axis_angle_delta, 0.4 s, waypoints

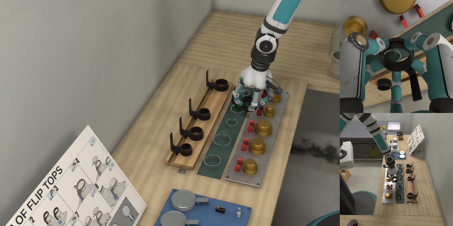R 486 -189 889, 14 -10 -99, 94 -30 16, 50, tips 0 -32 146, 32 -10 146, 20 27 146, -19 27 147, -31 -10 146. Camera 690 1138 1834, 4 -80 -60, -100 -2 -4

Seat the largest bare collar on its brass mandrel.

position: -3.9 6.1 -0.1; rotation: 0.41 0.91 -0.02 7.3; gripper: 3.5; thumb: 0.0 0.9 -0.4; index: -1.2 0.3 -0.4; middle: -0.7 -1.0 -0.4; ring: 0.7 -1.0 -0.4; little: 1.2 0.4 -0.5
